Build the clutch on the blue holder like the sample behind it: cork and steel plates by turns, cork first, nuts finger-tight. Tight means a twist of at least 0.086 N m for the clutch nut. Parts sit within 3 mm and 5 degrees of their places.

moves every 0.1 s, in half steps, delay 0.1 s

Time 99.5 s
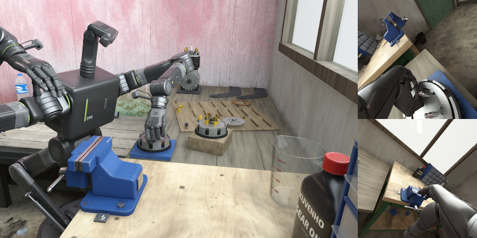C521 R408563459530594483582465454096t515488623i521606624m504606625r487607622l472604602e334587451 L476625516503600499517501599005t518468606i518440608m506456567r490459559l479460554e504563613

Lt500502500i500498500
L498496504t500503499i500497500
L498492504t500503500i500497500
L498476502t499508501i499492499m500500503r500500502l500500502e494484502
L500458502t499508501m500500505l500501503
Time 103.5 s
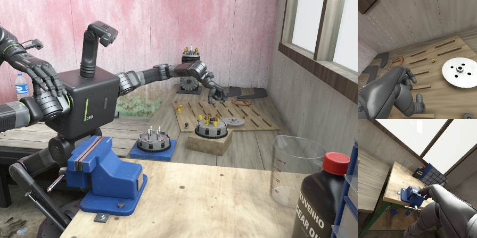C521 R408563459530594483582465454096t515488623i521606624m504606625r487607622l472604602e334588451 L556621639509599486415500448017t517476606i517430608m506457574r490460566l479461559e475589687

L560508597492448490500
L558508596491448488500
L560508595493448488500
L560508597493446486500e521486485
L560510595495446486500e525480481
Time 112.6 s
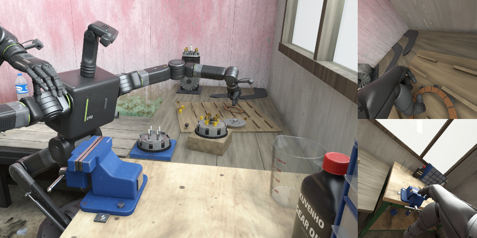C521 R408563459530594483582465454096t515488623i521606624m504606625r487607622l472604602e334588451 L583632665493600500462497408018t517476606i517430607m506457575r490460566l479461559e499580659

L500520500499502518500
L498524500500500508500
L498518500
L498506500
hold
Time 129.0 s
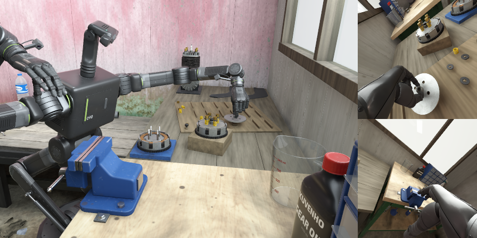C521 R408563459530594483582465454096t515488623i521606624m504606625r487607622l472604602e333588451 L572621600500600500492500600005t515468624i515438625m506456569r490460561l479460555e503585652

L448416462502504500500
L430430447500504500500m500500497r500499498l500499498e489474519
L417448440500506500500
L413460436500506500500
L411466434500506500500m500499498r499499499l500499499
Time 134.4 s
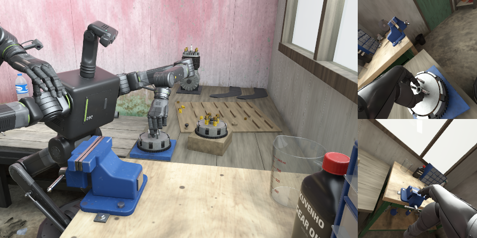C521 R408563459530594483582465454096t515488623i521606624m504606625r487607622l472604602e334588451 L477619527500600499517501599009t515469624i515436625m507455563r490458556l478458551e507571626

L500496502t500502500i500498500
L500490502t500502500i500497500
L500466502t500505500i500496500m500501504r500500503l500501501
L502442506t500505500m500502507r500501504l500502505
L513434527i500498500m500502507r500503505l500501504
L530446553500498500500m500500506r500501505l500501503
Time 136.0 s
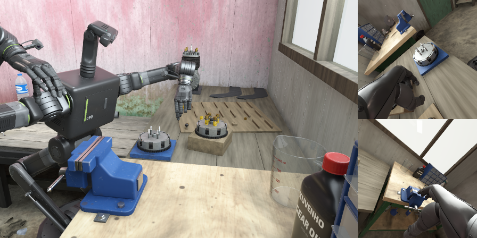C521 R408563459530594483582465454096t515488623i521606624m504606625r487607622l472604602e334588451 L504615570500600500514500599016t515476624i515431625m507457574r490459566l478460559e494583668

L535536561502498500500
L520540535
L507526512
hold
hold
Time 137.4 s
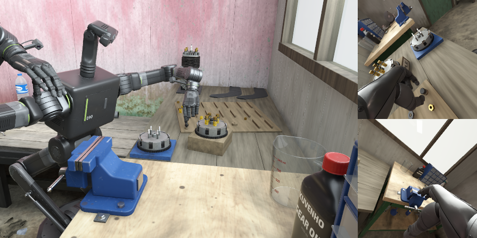C521 R408563459530594483582465454096t515488623i521606624m504606625r487607622l472604602e333587451 L511625583500600500513500599016t515476624i515431625m507457574r490459566l479461560e487587677

L500522502
hold
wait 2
Lt500497500i500503500
Lt500495500i500505500
Li500505500
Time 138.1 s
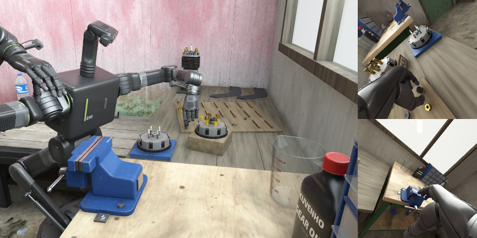C521 R408563459530594483582465454096t515488623i521606624m504606625r487607622l472604602e333587451 L511629583500600500513500599016t515475624i515431625m507457574r490459566l479461560e487588677

Lt500496500i500505500
Lt500496500i500505500
Lt500496500i500505500
Lt500496500i501506500
Lt500497499i500504499l500500499
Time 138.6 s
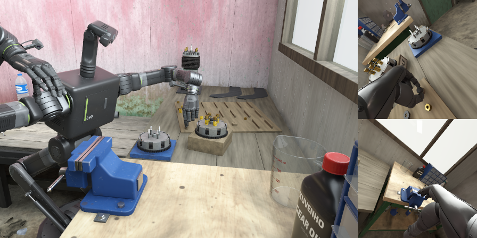C521 R408563459530594483582465454096t515488623i521606624m504606625r487607622l472604602e333587451 L511629583500600500513500599006t515469625i515439626m507457574r490459566l479461560e487588677

Lt501493498i501508497m500499498r500500498l500500498
Lt501489496i502511495m500500497r500500497l501500497
Lm500500497
L498484500t501488497i502511497m500500497r500500497l501500497
L498470498t501488497m500500497r500500497
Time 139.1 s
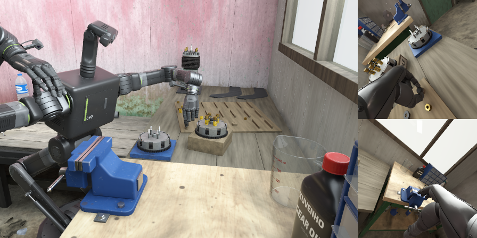C521 R408563459530594483582465454096t515488623i521606624m504606625r487607622l472604602e333588451 L511629583500600500513500599005t515468624i516440625m507457571r490460563l479461557e487588677

L491458488m500500497l500500498
L483456475m500500497r500500497l500500498
L468458451
L457462430m500500497r500499497l500499498
L448462414e543468440
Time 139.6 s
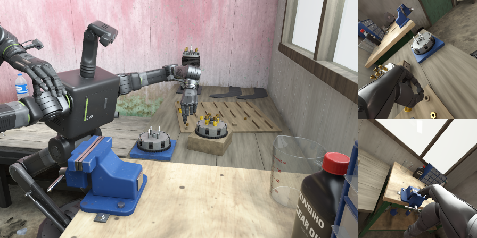C521 R408563459530594483582465454096t515488623i521606624m504606625r487607622l472604602e333587451 L507620576500600500513500599004t515468624i516440626m507456566r491460559l479461554e492585671

L444462410e543462432
L444464410m500499498r499499498l500499499e541460424
L442466410e538464418
L442466408e534460412
L442468408r500498499l500499499e528456409
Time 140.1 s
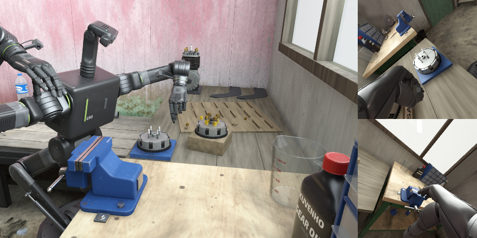C521 R408563459530594483582465454096t515488623i521606624m504606625r487607622l472604602e334588451 L493611554500600501513499599005t515468624i516440626m507455563r490458556l478459552e502575651

L444472408e520454405
L442478410
L446486416
L453498428
L472518457
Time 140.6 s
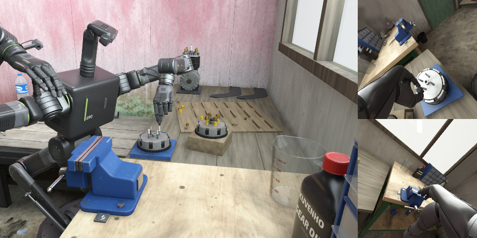C521 R408563459530594483582465454096t515488623i521606624m504606625r487607622l472604602e333587451 L480606531500600501513499599005t515468624i516440626m507455563r490457556l478458551e506566627

L489532484
L498526502
hold
L498500504498500500500
hold
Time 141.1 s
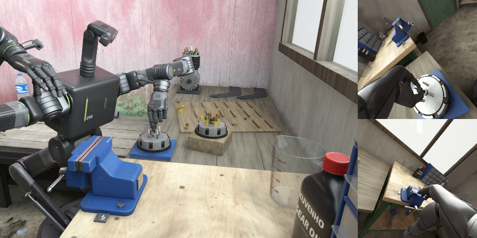C521 R408563459530594483582465454096t515488623i521606624m504606625r487607622l472604602e333587451 L477611527500600500513500599005t515468624i516440626m507455563r490457556l478458551e506568625

L500498502
Le498492502
hold
Lt502489497
L498498502
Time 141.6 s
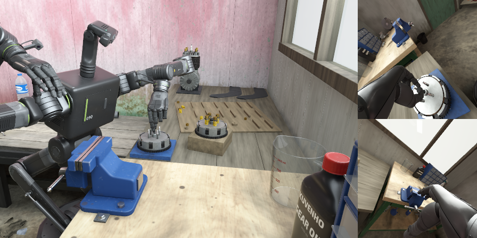C521 R408563459530594483582465454096t515488623i521606624m504606625r487607622l472604602e334588451 L477611527500600500513500599005t515468624i516440626m507455563r490457556l478458551e506567625

L498504502
L498514502
L500522502
L500524502
L500516502
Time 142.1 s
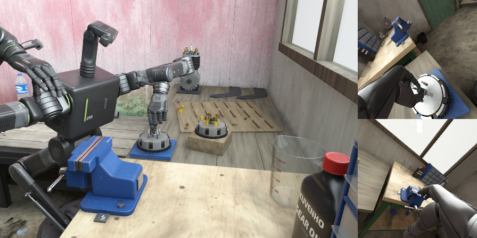C521 R408563459530594483582465454096t515488623i521606624m504606625r487607622l472604602e334587451 L477615527500600500513500599005t515468624i516440626m507455563r490457556l478458551e507569625

hold
hold
hold
hold
hold
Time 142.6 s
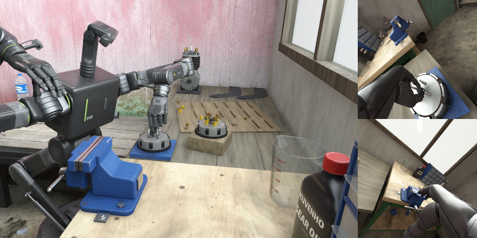C521 R408563459530594483582465454096t515488623i521606624m504606625r487607622l472604602e334587451 L477616527500600500513500599005t515468624i516440626m507455563r490457556l478458551e507570625

L500498504
hold
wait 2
L498498504t501494498i501506498
L498500504t499500500i500501500
Lt500501500i500499500
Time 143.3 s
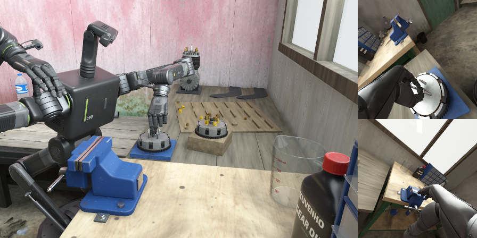C521 R408563459530594483582465454096t515488623i521606624m504606625r487607622l472604602e334588451 L477616527500600500513500599006t515468624i516440626m507455563r490457556l478458551e507570625

Lt500501500i500498500
L500496504t501502500i500498500
L500490504t500503500i499497500
L500464502t500506500i499494500m500500502r500502504l500501503
L502442506500498500500t500504500m500501507r500501503
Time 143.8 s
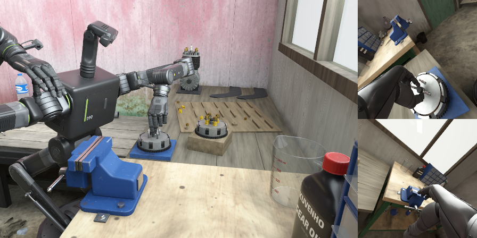C521 R408563459530594483582465454096t515488623i521606624m504606625r487607622l472604602e334588451 L477615528500600500513500599011t515472624i516436626m507455563r490457556l478458551e507569626

L519442523500486500500t500502500m500500505r500502507l501502506
L540458544500472500500m500500503r500501504e486478553
L555476558500464500500m499501504r500500504l500500503e485486567
L559490561500462500500r500500502l500500502e485496569
L561500563500460500500m500501504r500500502l500500502e485506569
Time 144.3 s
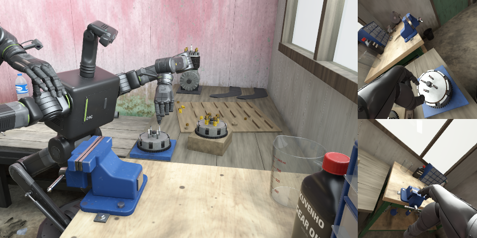C521 R408563459530594483582465454096t515488623i521606624m504606625r487607622l472604602e334587451 L484605534500600500498500600016t515475624i515431626m507456569r490459563l479460557e504565634

L559498561500460500500e483504565
L559498561500460500500m500499502r500501501
L559498563500460498500r500501501
L561502563502460498500r500501501
L561500561502462500500r500500501
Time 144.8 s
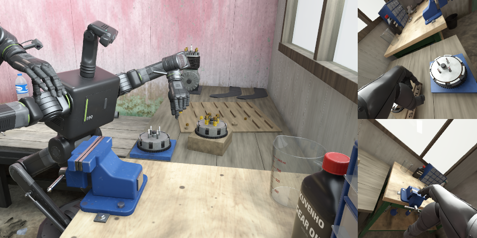C521 R408563459530594483582465454096t515488623i521606624m504606625r487607622l472604602e334588451 L500606551500600499461501592016t515475624i515431626m506457574r490460565l478461559e499568653

L561500561500460500500
L559500563500460500500
L557500564500460500500e480510541
L559500561500460500500e480506537
L559498561502460498500
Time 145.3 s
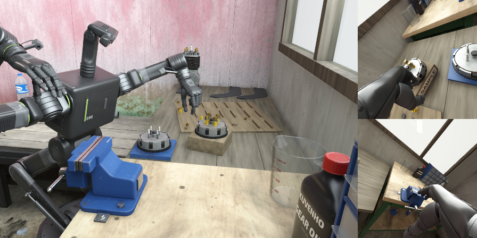C521 R408563459530594483582465454096t515488623i521606624m504606625r487607622l472604602e334588451 L514606564499600500435500576016t515475624i515431626m506457574r490460566l478460559e496571661

L559500561502462498500
L559510559500462500500
L555526556500464500500
L534554537500476500500
L513578515
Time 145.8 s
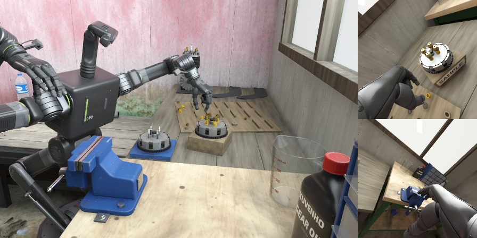C521 R408563459530594483582465454096t515488623i521606624m504606625r487607622l472604602e334588451 L530610580500600499412500548016t515475624i515431626m506457574r490460566l478460559e492576669

L500580504e496520508
L498560500
L498530502
L498510502
hold
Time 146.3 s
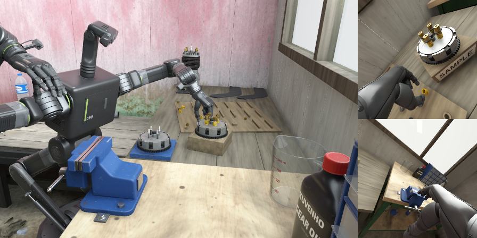C521 R408563459530594483582465454096t515488623i521606624m504606625r487607622l472604602e334588451 L531624581500600500411500546016t515475624i515431626m506457574r490460566l478460559e492579670

hold
L498510500
L498522500
L498528500
L500522500
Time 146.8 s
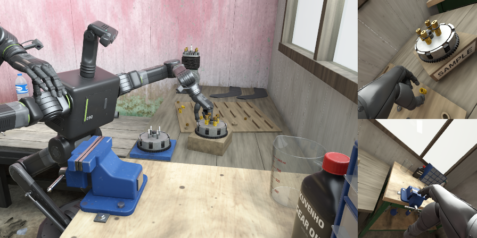C521 R408563459530594483582465454096t515488623i521606624m504606625r487607622l472604602e334588451 L531628581500600500411500546016t515475624i515431626m506457574r490460566l478460559e492580670

L498514500
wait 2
L500498502
hold
Lt500495500i500507499
hold
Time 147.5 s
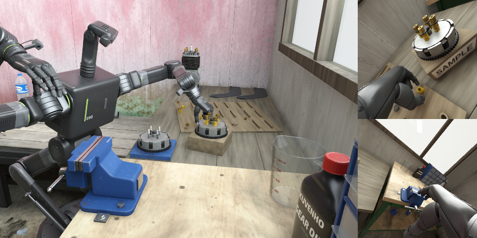C521 R408563459530594483582465454096t515488623i521606624m504606625r487607622l472604602e334588451 L531630581500600500411500546016t515475624i515431626m506457574r490460566l478460559e492581670

Lt499495500i500507500
Lt500496500i501505500
Lt500496500i501505500
Lt500495500i501506500
Lt500498499i500503499
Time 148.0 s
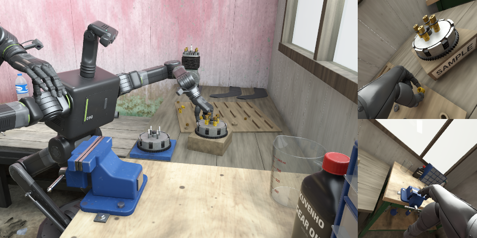C521 R408563459530594483582465454096t515488623i521606624m504606625r487607622l472604602e334588451 L531630581500600500411500546005t515468625i516440626m506456574r490460566l478460559e492581670

Lt501494498i501507498m500500498r500500498l501500499
Lt501489496i501510496m500500497r500500497l501500497
Lt501488496i501510496m500500497
L498490502t501488497i502512496m500500497r500500497
L498476502m500500497r500500497l500500498
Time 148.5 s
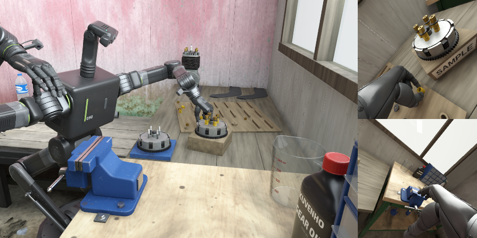C521 R408563459530594483582465454096t515488623i521606624m504606625r487607622l472604602e334588451 L530630581500600500411500546003t515467624i516441625m506456571r490460563l479460556e492581670

L500454500m500500497l500500498
L500432500m500500497r500500497l500499498
L483428487500504500500
L456442460502508500500m500500497r500499497l500499498e513462471
L433460437502514500500
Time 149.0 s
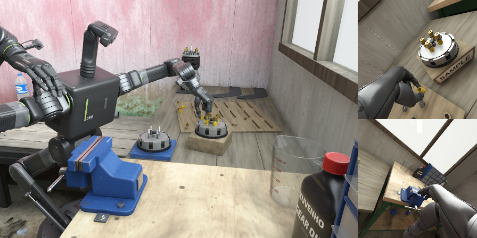C521 R408563459530594483582465454096t515488623i521606624m504606625r487607622l472604602e334588451 L527616577500600500413500548003t515467624i516442626m506456567r490460559l479459553e493576668

L421470423500516500500m500500497l500499498
L418476422500518500500m500500497r499499498l500499498
L418478422500518500500e525460433
L419480424500518500500e521456427
L416480422498518500500t502488496m500499500r500498499e517454421
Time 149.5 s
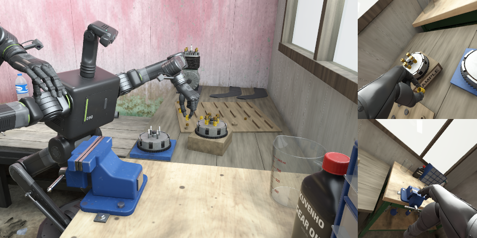C521 R408563459530594483582465454096t515488623i521606624m504606625r487607622l472604602e334587451 L507610558500600501421500561003t515467624i516442626m507456563r490458556l478458551e499566652

L416480422498518500500
L419482424500518500500
L418484422500518502500
L418486422500518502500e500464406
L421486423498516500500
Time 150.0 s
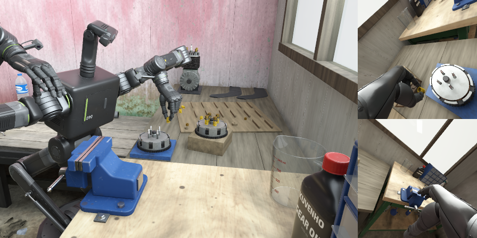C521 R408563459530594483582465454096t515488623i521606624m504606625r487607622l472604602e333588451 L487606538500600501431499572004t515467624i516442626m507455563r490457556l478458551e501556629

L423486429498516500500
L435490441498514500500
L452502458500510500500
L471508475498506500500
hold
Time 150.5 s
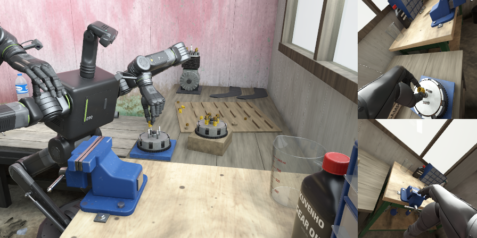C521 R408563459530594483582465454096t515488623i521606624m504606625r487607622l472604602e334587451 L473606524500600501439500579004t515467624i516442626m507455563r490457556l478458551e499552612

hold
hold
hold
L500504500
L500510500
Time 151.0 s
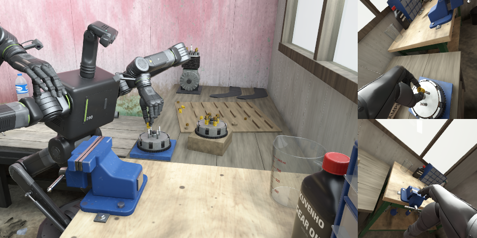C521 R408563459530594483582465454096t515488623i521606624m504606625r487607622l472604602e334587451 L473606524500600500439500579004t515467624i516442626m507455563r490457556l478458551e499553612

L500514500e498498494
L498516502e500500496
L498522502
L500530502
L500532502
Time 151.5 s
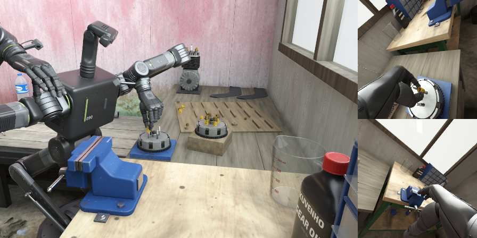C521 R408563459530594483582465454096t515488623i521606624m504606625r487607622l472604602e334587451 L473612523500600500439500579004t515467624i516442626m507455563r490457556l478458551e500554610

L500528504
L498518504
hold
hold
hold
Lt501494498i501506498
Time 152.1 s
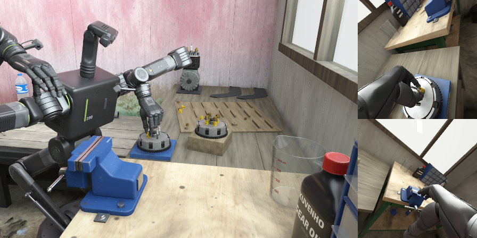C521 R408563459530594483582465454096t515488623i521606624m504606625r487607622l472604602e334587451 L472616524500600500439500579004t515467624i516441626m507455563r490457556l478458551e501556609

L500500502t500499500i500501500
L500500504t500501500i500499500
L498498504t500502500i500498500
Lt500502500i500498500
L498488502t500502500i499497500
L498466502t500506500i499492500m500502503r500502504l500501503
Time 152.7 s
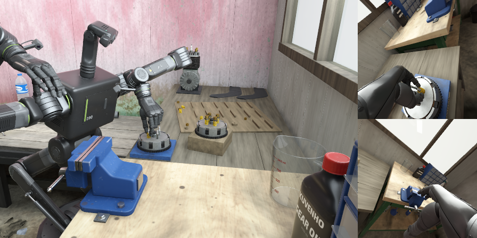C521 R408563459530594483582465454096t515488623i521606624m504606625r487607622l472604602e334587451 L472616524500600500439500579008t515470624i516438626m507455563r490457556l478458551e501556609

L502444508500502500500t500505500m500501503
L518446537500508500500m500501507r500502507l501502506e499486558
L535462569500516500500l500501503e506504600
L548484592500522500500l500500503
L553498602500524500500m500500502r500500502l500500502
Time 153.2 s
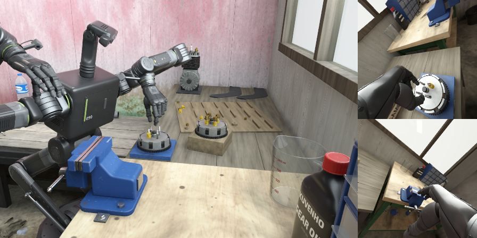C521 R408563459530594483582465454096t515488623i521606624m504606625r487607622l472604602e334587451 L478606534500600500446501584016t515475624i515431626m507457570r490459563l478460556e501556627

L553506604500526500500m500500502r500500502
L549510604500526500500m500500502r500500502
L547510604502526500500m500500502r500500502l501500501
L545510604502526500500m500500502e457558622
L543510606502526500500
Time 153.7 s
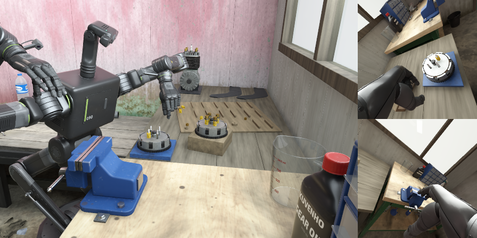C521 R408563459530594483582465454096t515488623i521606624m504606625r487607622l472604602e334588451 L491609560500600500466500594016t515475624i515431626m507457573r490460566l479460559e497572660

L541510608500526500500l500501501
L537510608500526500500
L535512609500528500500
L529512609502528500500
L527514611502526500500
